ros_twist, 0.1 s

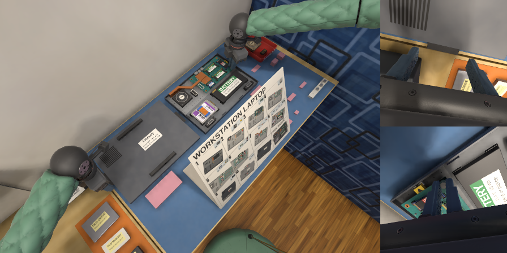R 741 -596 41, 0 0 -100, -93 37 0, 9. L 730 115 67, 0 0 -100, -100 0 0, 80. Base. Camera 401 -6 793, 31 -29 -90, -71 -70 -2

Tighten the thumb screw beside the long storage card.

right_twist: {linear: {x: 0.000, y: 0.000, z: 0.000}, angular: {x: 0.00, y: 0.00, z: 0.00}}
right_gripper: {position: 0.024}
left_twist: {linear: {x: 0.000, y: 0.000, z: 0.000}, angular: {x: 0.00, y: 0.00, z: 0.00}}
left_gripper: {position: 0.080}
cmd_vel: {linear: {x: 0.000, y: 0.000}, angular: {z: 0.00}}
